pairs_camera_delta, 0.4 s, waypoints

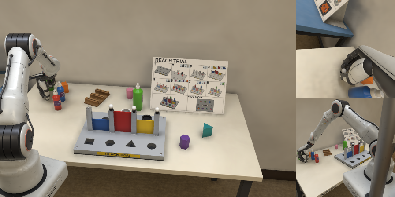R -604 -18 1705, -2 83 56, -57 -47 67, 15, tips 22 45 177, 34 82 178, 9 81 179, -14 57 94, -30 56 84. Base. Camera 1736, 2 -83 -56

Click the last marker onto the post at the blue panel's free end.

position x=+0 y=+1 z=+0 grip=-15 thumb thumb_x=+2 thumb_y=+24 thumb_z=-8 index index_x=-3 index_y=-11 index_z=-4 middle middle_x=-1 middle_y=-11 middle_z=-6 ring ring_x=+0 ring_y=+0 ring_z=-4 little little_x=+1 little_y=+0 little_z=-4
